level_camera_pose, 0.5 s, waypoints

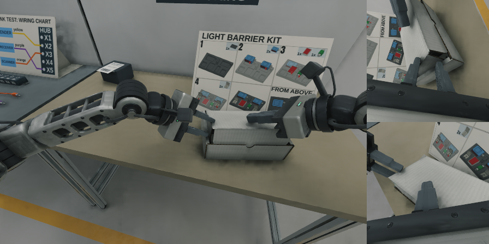R 181 262 307, -57 57 58, 71 0 70, 0. L 63 291 305, 79 57 23, -42 77 -48, 31. Base. Head 10 42. Camera 393, 0 67 74, 100 0 0
R545565327443557558571500570000 L516573326579557523458577452031 B500500500 E500500

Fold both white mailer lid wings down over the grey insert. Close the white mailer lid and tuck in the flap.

R545569326441557557570500572000 L504564322578557525460577451031
